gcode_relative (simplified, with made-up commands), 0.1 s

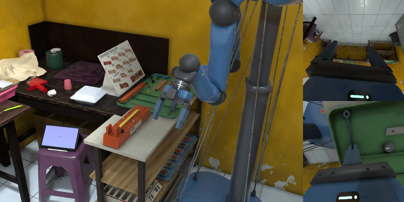R 328 -187 22, 3 19 -98, 99 -14 0, 3. L 227 544 354, 23 51 -82, -91 41 0, 94. Base. Camera 44 1523 932, 21 -87 -45, -97 -25 2

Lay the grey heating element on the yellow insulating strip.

T1 G91 G1 X-0.3 Y0.7 Z-0.2 A-3.2 B0.6 C0.0 S0.4
